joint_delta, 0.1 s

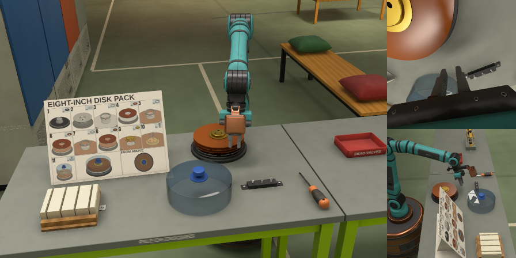R joints -4 0 101 -1 65 1, 709 36 98, 25 0 -97, -5 100 -2, 20. Base. Camera 1937 139 814, -87 -18 -47, -18 98 -3

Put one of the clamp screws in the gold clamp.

R470595401504585497500 B500500500
